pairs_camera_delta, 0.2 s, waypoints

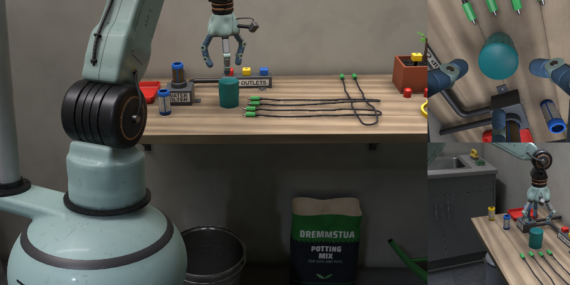R 32 -223 1443, 5 88 48, -82 31 -48, 75, tips 0 -46 147, 40 22 146, -40 23 146. Camera 582, -4 -89 -45

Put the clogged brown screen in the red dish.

position x=-20 y=-19 z=-7 rotation rx=-1.5 ry=-1.3 rz=-0.1 grip=+1 thumb thumb_x=+0 thumb_y=+0 thumb_z=+0 index index_x=+0 index_y=+1 index_z=+0 middle middle_x=+0 middle_y=-1 middle_z=+1
